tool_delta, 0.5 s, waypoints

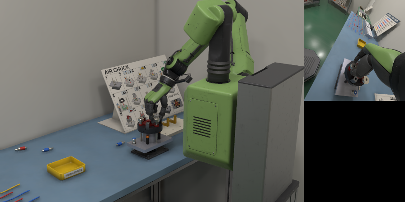R 16 627 1623, 1 100 -1, -84 0 -55, 10, tips 12 30 124, 16 64 126, 7 45 69, -10 42 61. Base. Camera 778, 0 32 95, 100 0 0

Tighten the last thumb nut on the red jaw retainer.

R500500500500500500505t492498500i509502500m500500499r500500500 B500500500
